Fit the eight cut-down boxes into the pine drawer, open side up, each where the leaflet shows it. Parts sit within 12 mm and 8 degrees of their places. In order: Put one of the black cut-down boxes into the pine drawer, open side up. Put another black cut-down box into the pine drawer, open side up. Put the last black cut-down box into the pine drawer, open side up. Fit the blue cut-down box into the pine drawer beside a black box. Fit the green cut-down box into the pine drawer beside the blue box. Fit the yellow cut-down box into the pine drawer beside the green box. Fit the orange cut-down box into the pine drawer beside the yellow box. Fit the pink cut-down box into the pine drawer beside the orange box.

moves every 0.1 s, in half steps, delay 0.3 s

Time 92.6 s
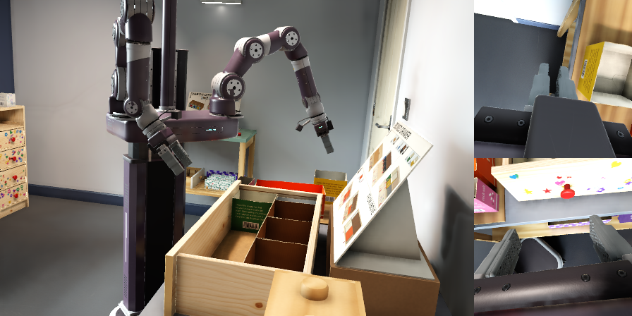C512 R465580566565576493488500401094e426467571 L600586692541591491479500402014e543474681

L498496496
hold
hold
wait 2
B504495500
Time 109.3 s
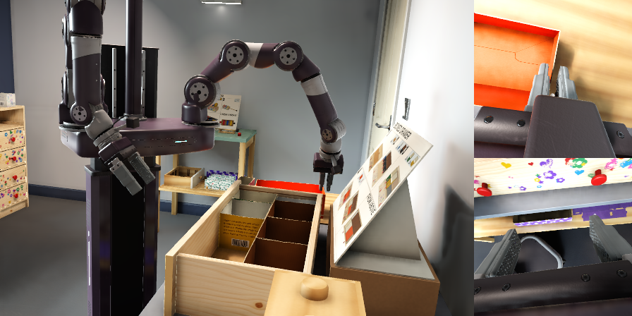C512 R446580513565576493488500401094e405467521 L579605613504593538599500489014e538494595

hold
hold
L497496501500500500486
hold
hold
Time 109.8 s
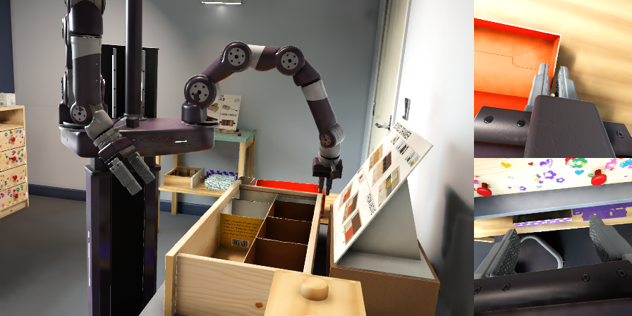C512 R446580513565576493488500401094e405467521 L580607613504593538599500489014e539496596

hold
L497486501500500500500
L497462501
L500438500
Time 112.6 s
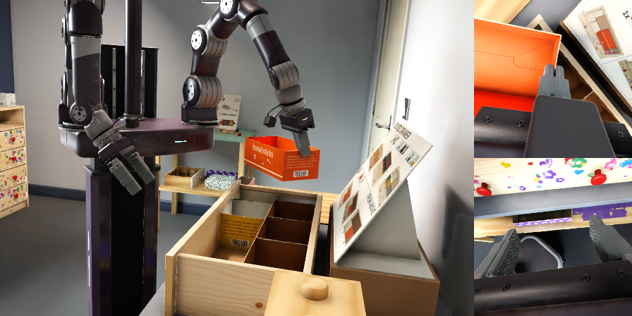C512 R445580513565576493488500401094e405467522 L549562542535592515537501407001e496461572

L474512394499534502500
L472514398497534501500
L467518402497536501500
L465518409497534501500
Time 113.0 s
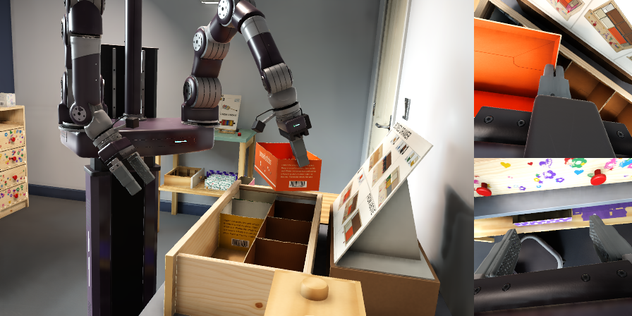C512 R445580513565576493488500401094e405467522 L544564518537593506514501401001e496466561

L465516424498530499500
L468514438500528500500
L473512452499522502500
L480508471497514501500
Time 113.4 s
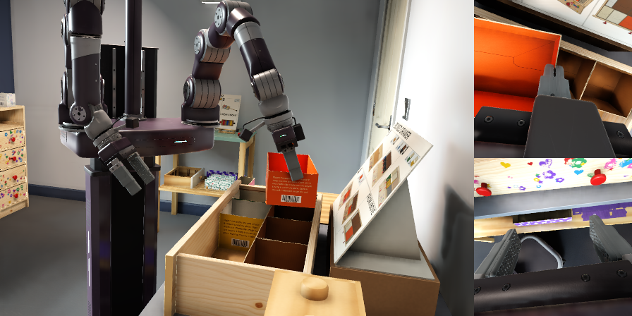C512 R445580513565576493488500401094e405467522 L537568499537593496489501401001e494473552

L490502489
L498500499500502500500
hold
hold
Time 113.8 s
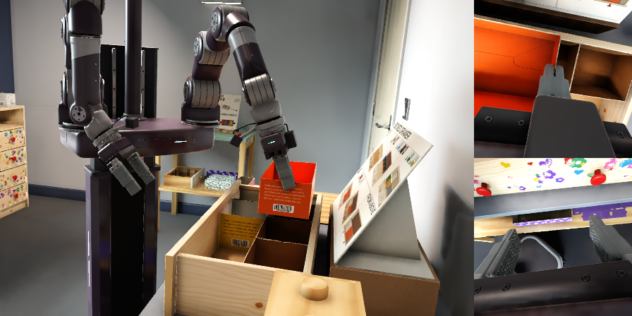C512 R445580513565576493488501401094e405467522 L533570491536593492478500403001e492475548

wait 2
L501496503
hold
L501498503
hold
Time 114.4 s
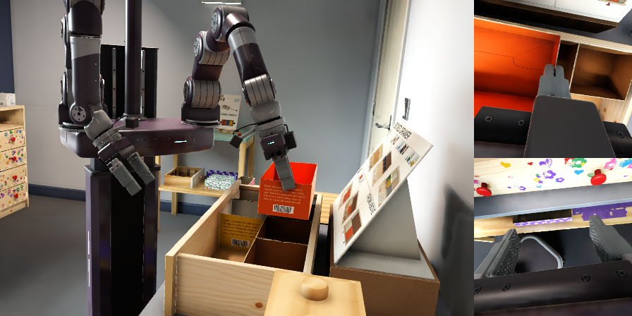C512 R445580513565576493488501401094e405467521 L533571491536593492477500403001e493476548

hold
B500499500
B501492500
B503480500
B506466500
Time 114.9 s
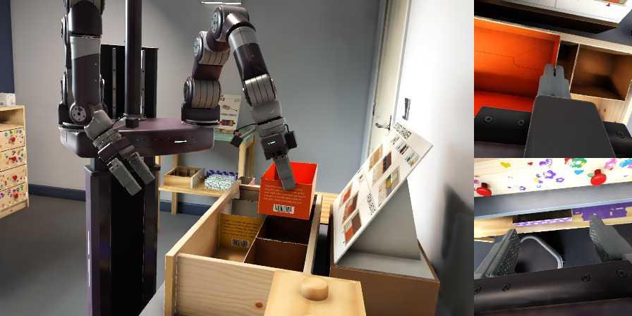C512 R445580513565576493488501401094e405467521 L534571491536593492477500403001e492476548

B507455500
B508447500
B509442500
B509442500
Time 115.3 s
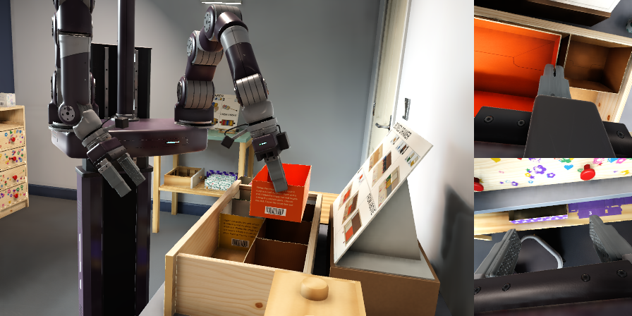C512 R436580504564576493488500401094e395468512 L524571482536593492477500403001e482476539

B508447500
L501498506 B507455500
B506466500
B504479500
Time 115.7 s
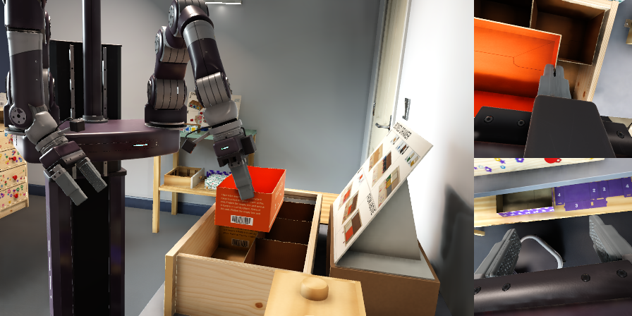C512 R416580486565576493488501401094e376467495 L504571464536593492477500403001e464476522

hold
hold
hold
hold
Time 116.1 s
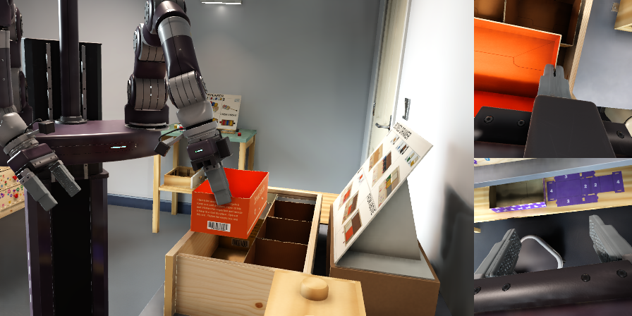C512 R409580479565576493488501401094e369467488 L497571457536593492477500403001e457475515

hold
hold
hold
hold
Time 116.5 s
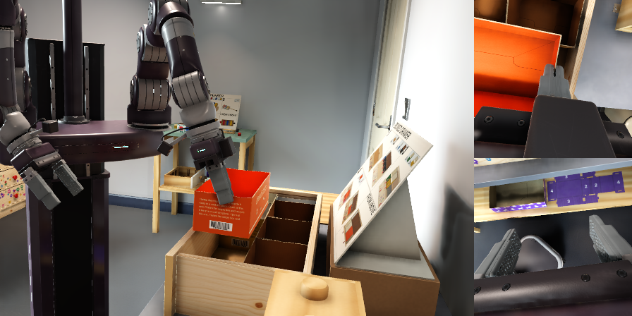C512 R409580480565576493488501401094e369467488 L498571458536593492477500403001e457476515

L500512507
L500526507
L500528504
L498524503
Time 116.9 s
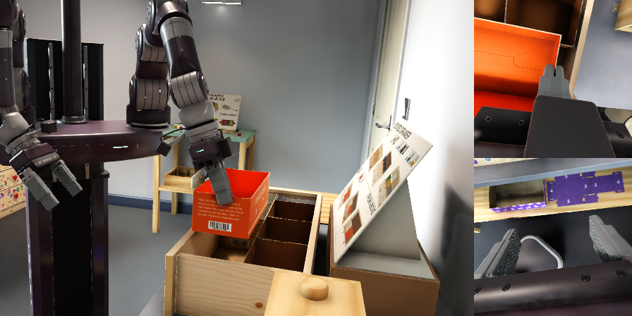C512 R409580480565576493488500401094e369467488 L498572458536593492477500403001e457476514

L492520505
L490516505
L492518505
L496524502
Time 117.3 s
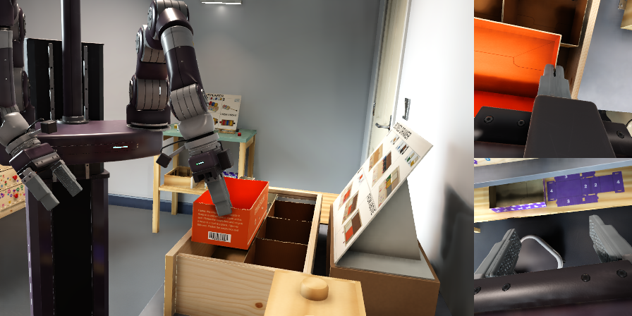C512 R409580480565576493488501401094e369467488 L497578459536593492477500403001e457479513

L500532500
L502540501
L502550504
L501554503
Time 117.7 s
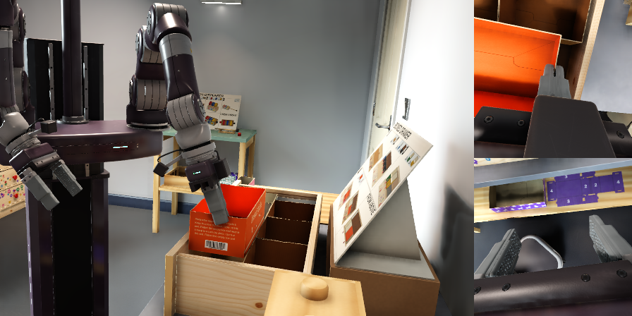C512 R409580480565576493488501401094e369467488 L496584459536593492477500403001e457482511

L501556503
L501554503
L500544507
L501534510
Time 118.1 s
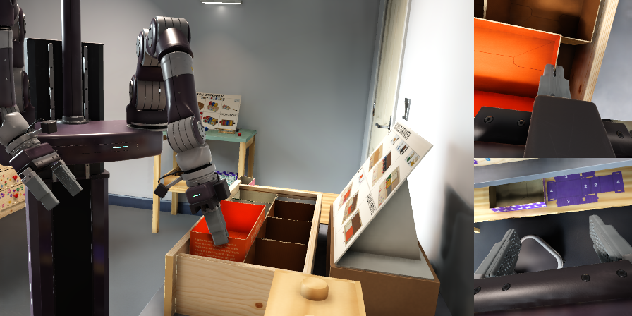C512 R409580480565576493488500401094e369467488 L497596459536593492477500403001e459491507

L501524510
L500516512
L499506509
L500502507
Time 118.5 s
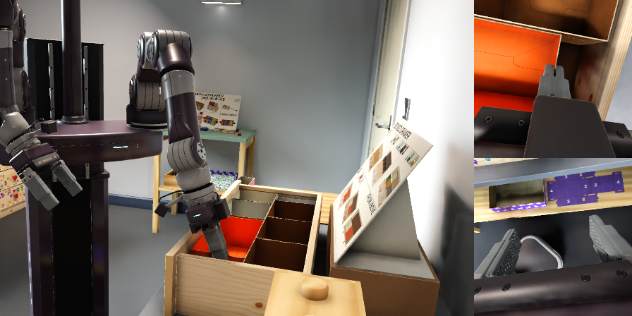C512 R409580480565576493488501401094e369467488 L497605460536593492477500403001e460497506

hold
hold
L500500507500500500513
hold
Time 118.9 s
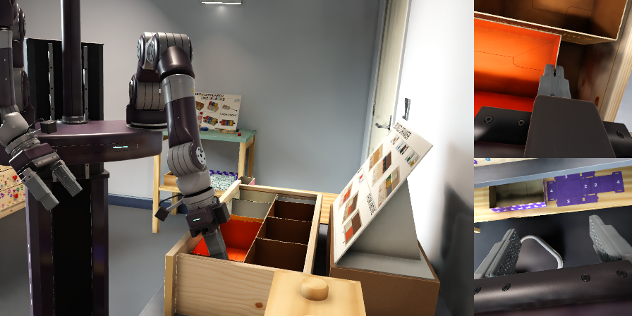C512 R409580479565576493488501401094e369467488 L497606461536593492477500403001e460497506

hold
hold
L500496500
L500476500
L499450502
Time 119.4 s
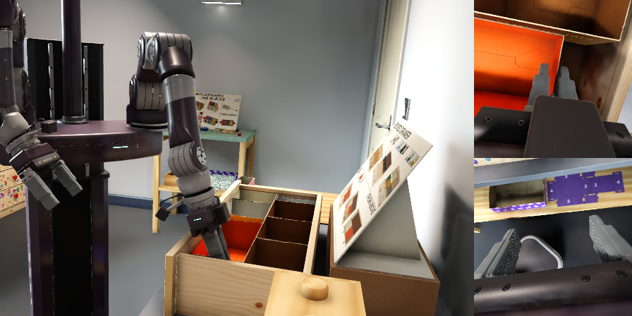C512 R409580480565576493488500401094e369467488 L497606462536593492477500403014e461497506

L499430502
L498418506500498500500
L505414527500492500500
L511420550500484500500
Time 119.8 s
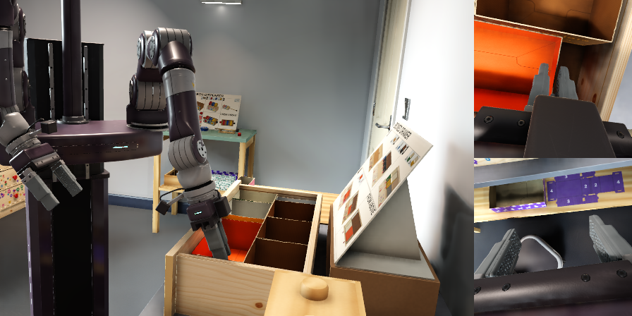C512 R409580480565576493488501401094e369467488 L497599461536593492477500403014e459490508

L519444576502476501500
L523472595502470501500
L522490604502468501500
L523496606503466499500
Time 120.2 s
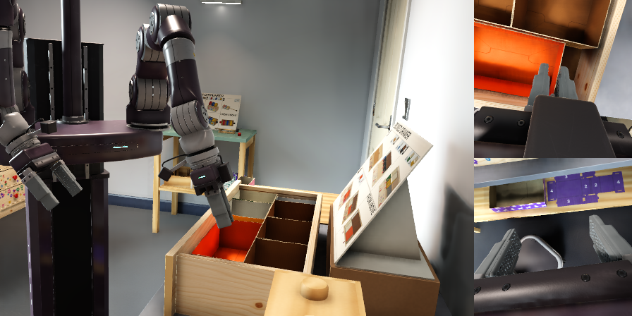C512 R409580480565576493488501401094e369467488 L499581469537593494485499401014e458477518

L522500608501466498500
L519500609500468500500
L517500608502468501500
L516500609503468499500
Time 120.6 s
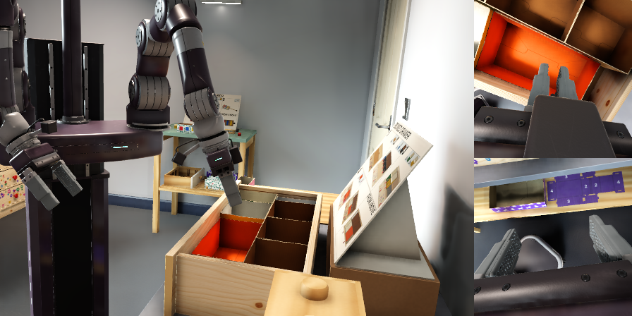C512 R409580480565576493488501401094e369467488 L504579491537593503510500400014e461471528

L514500608501468498500
L513500607501468498500
L512500609502470501500
L509500610502470501500
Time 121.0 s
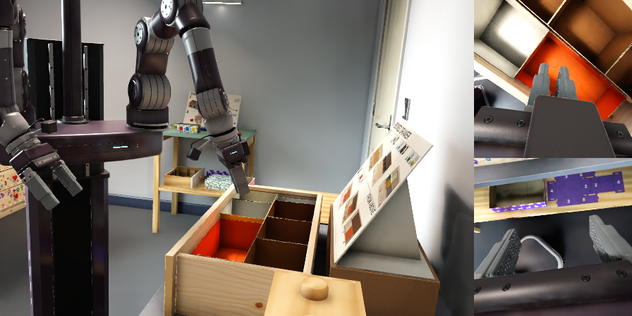C512 R409580480565576493488501401094e369467488 L508580514535593512533500406014e462468539

L506500610503468499500e508492543
L507500609503468499500e509492541
L505502609501470498500e508496543
L503502608501470498500e505500545
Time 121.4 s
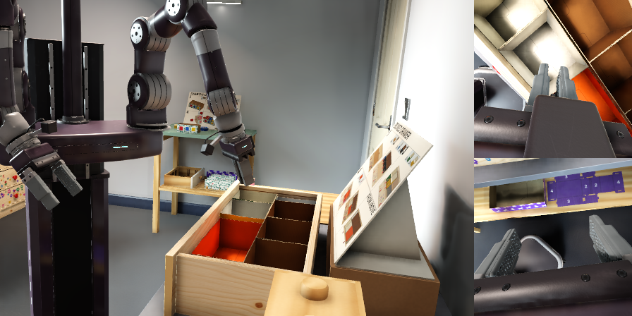C512 R409580480565576493488501401094e369467488 L510580538531593519554500416014e464466549

L500502609503468499500e507500542
L496504608503468499500e509504541
L496506608503468499500e508506543
L496506608503468499500
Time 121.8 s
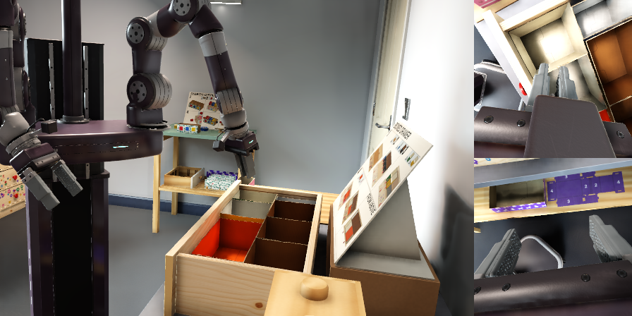C512 R409580480565576493488501401094e369467488 L511581561526593526571499430014e466466559

L494506607503468499500
L491508605503468499500
L490510598503470499500
L491508586503474499500
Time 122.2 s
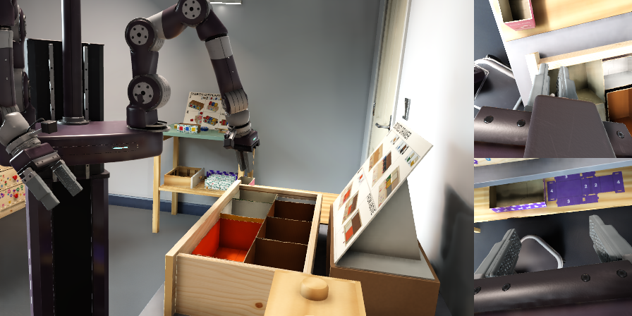C512 R409580480565576493488501401094e369467488 L510582582520593531584500446014e467467567

L491506570503478499500
L492504554503482499500
L495502530
hold
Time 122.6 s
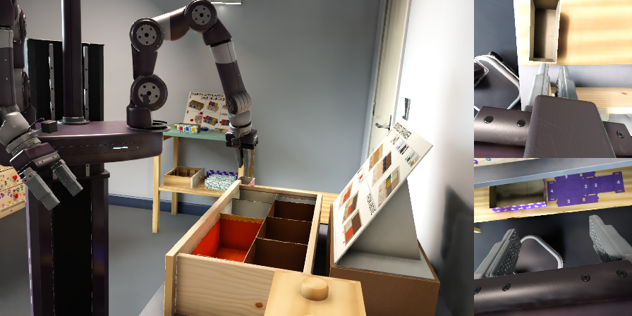C512 R409580480565576493488500401094e369467488 L508585605512593535595500468014e471470578

hold
L500498500
hold
hold
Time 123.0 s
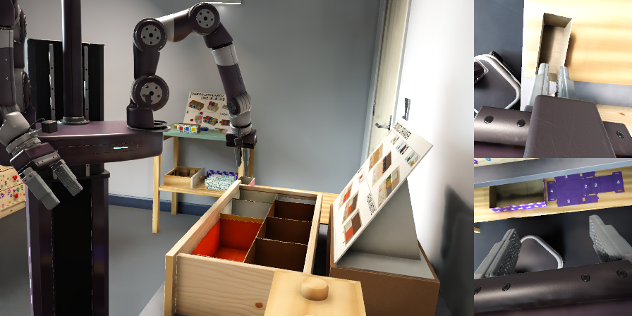C512 R409580480565576493488500401094e369467488 L507586610510593536596500474014e471471580

L498500499
hold
hold
hold
L501514510500498500500
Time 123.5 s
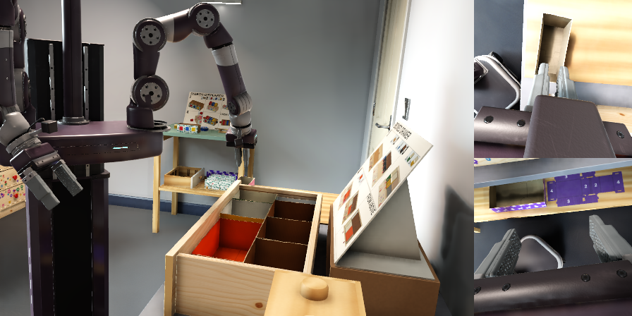C512 R409580480565576493488500401094e369467488 L507586610510593537597500474014e471471580

L504534524
L506548532499500502500
L506552535
L505552529
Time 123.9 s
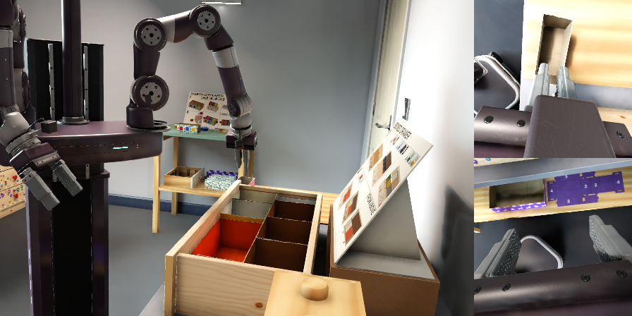C512 R409580480565576493488500401094e369467488 L508590612509593537597500475014e473474582

L503548521
L502538515
L501526510
L500512504
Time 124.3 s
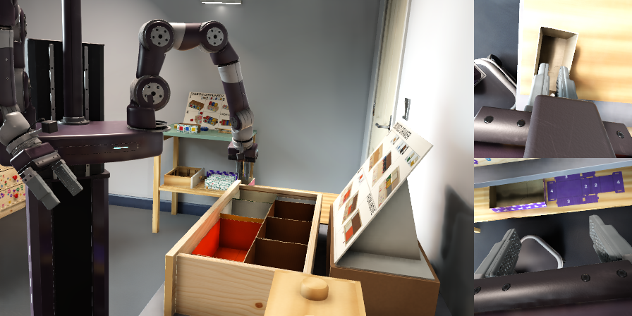C512 R409580480565576493488500401094e369467488 L509600618508593536597501474014e477482586

L499502502
hold
L498498499498498499500
hold
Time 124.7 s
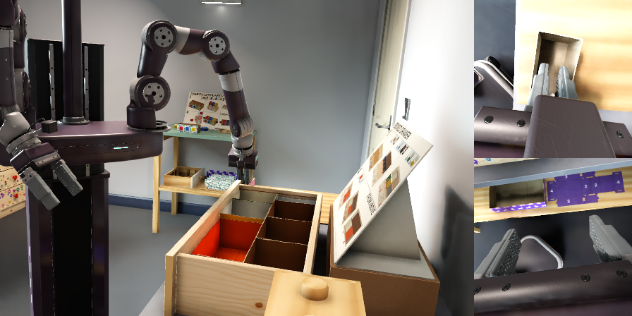C512 R409580480565576493488500401094e369467488 L510606620509593536597501474014e478489588

L500498500500500500500
L500498500500500500518
hold
hold
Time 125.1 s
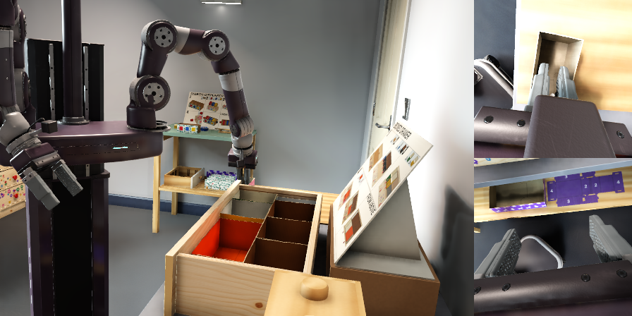C512 R409580480565576493488500401094e369467488 L510606620509593536597500475014e479489588

hold
L498494499
L498474499
L498448499
L498426499
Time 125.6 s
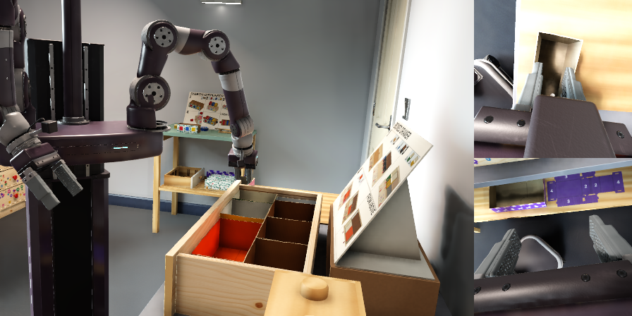C512 R409580480565576493488500401094e369467488 L510605620509593535597500475029e479488588

Re499500502 L498412499e484424492
L497402498
L499396494502502501500
L499406471502508501500
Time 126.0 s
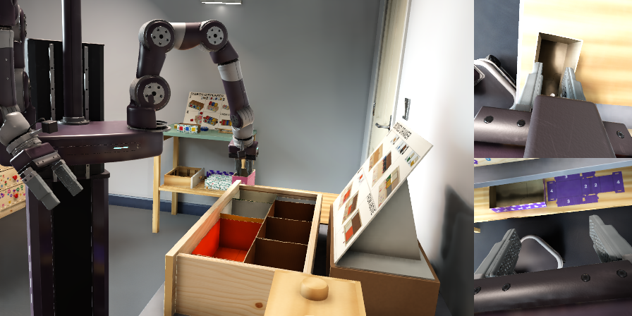C512 R409580480565576493488500401094e369467488 L510593620509593536597500475029e475475587

L502420444500516500500
L506446416499524502500
L507472398499530502500
L504490392499532502500
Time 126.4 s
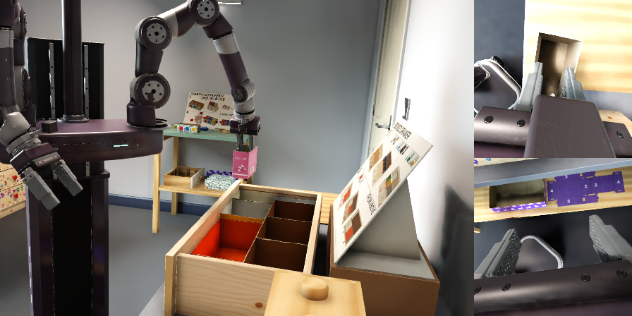C512 R409580480565576493488500401094e369468488 L510572616511593536596500471029e466459580

L501500390499534502500
L499502388497534501500
L498502387497532501500
L493504387497532501500
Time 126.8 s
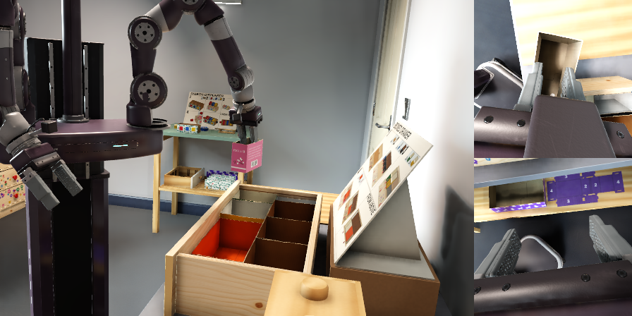C512 R409580480565576493488500401094e369467488 L512566594519592533587501450029e460456570

L493502387497532501500
L492502389497532501500
L490504388497532501500
L489504387499532502500
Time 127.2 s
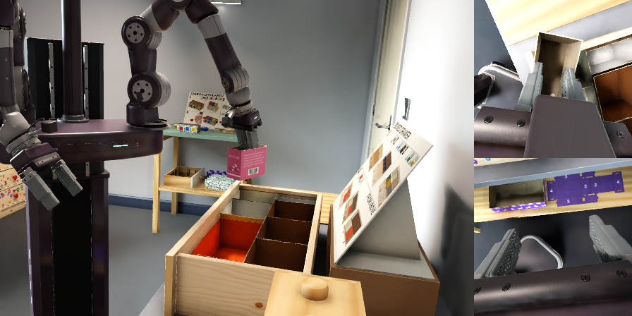C512 R409580480565576493488500401094e369467488 L511566570526592528572501430029e457456563

L488502388499532502500
L488502388496532502500
L488502388496532502500
L487500390497532501500
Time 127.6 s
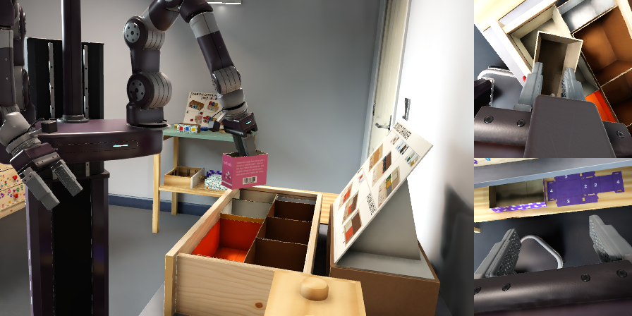C512 R409580480565576493488500401094e369467488 L510567545532592522553501415029e457458554

L485500389497532501500
L484502391497532501500
L484502391497530501500
L483500388500530500500
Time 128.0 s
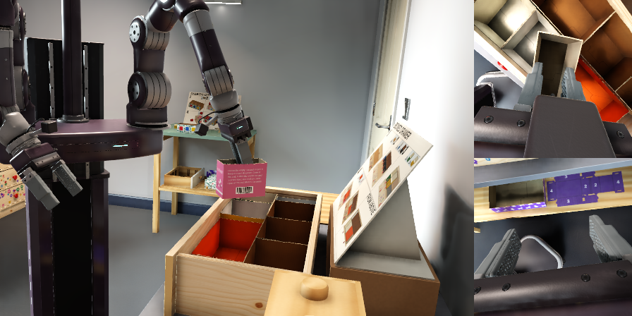C512 R409580480565576493488500401094e369467489 L507567521535593513532501405029e457460544

L480500388500532500500
L481500391497532501500
L483500392497530501500
L481500398497528501500
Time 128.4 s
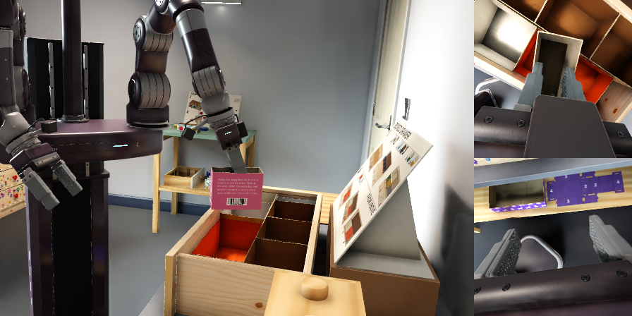C512 R409580480565576493488500401094e369467489 L504567496537593505509502400029e457464532

L482500408497526501500
L485500427498522499500
L489500446498518499500
L493498470
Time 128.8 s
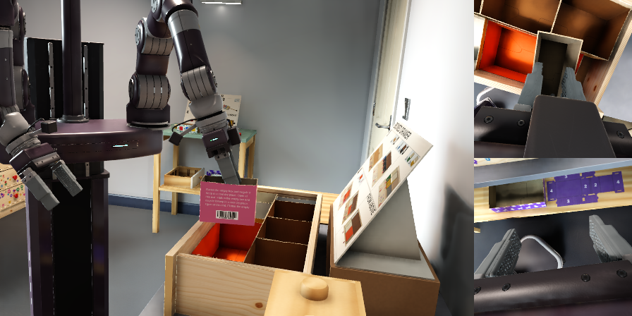C512 R409580480565576493488500401094e369467489 L500568473537593497488501401029e457469522

L498498492
hold
hold
hold
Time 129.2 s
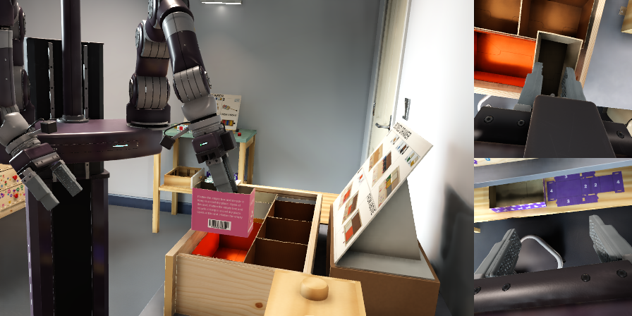C512 R409580480565576493488501401094e369467489 L498568463537593493478501402029e456472518

hold
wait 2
L495504482499500502500
L490508463498500503500
L490510456
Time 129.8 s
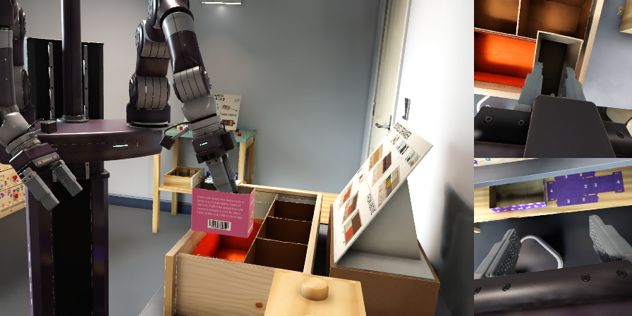C512 R409580480565576493488501401094e369467488 L499568463537593492478501402029e456472518

L491512459
L493512477
L496514495
L499516502
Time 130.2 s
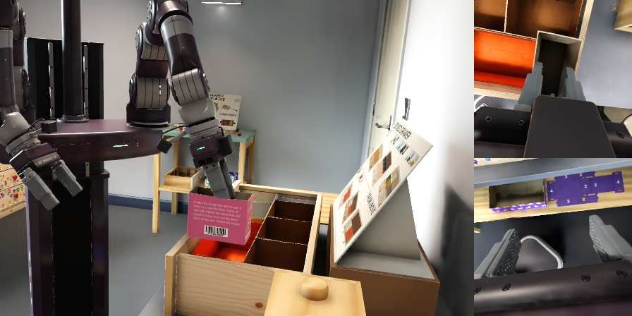C512 R409580480565576493488501401094e369467488 L497570455535593492478500402029e457477512

L498520503
L495520504
L492518502
L491518499
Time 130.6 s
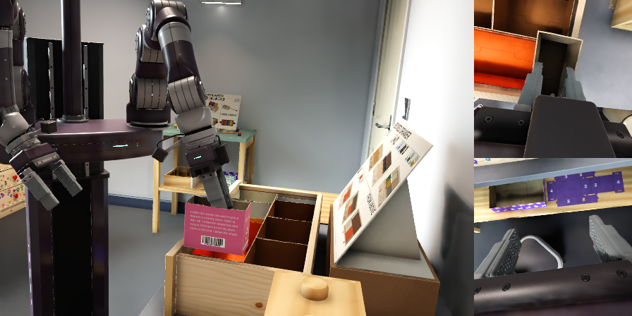C512 R409580480565576493488500401094e369467488 L496574453535593492478500402029e457480511

L494520498
L498520499
L501520498
L502522501
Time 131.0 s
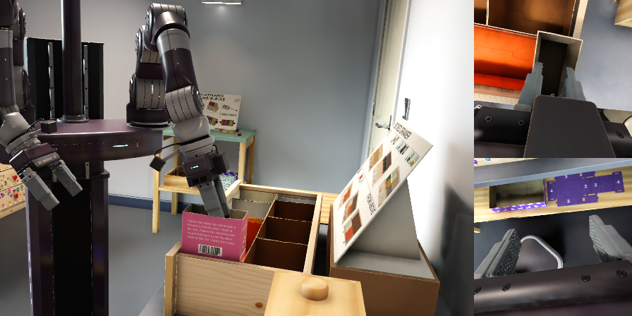C512 R409580480565576493488501401094e369467488 L495579453535593492478500402029e456483509

L502526501
L502532504
L500542507
L500546507
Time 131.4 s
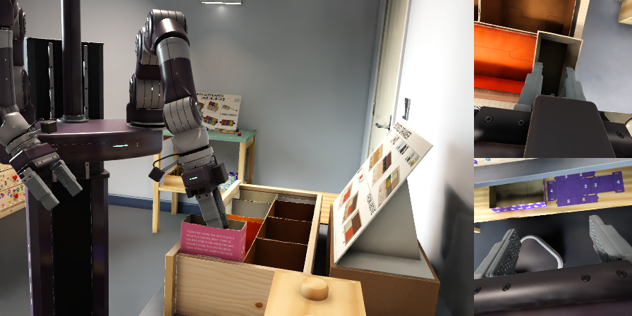C512 R409580480565576493488501401094e369467488 L495584452535593492478500402029e457485508

L500548507
L500546504
L498544503
L499536502
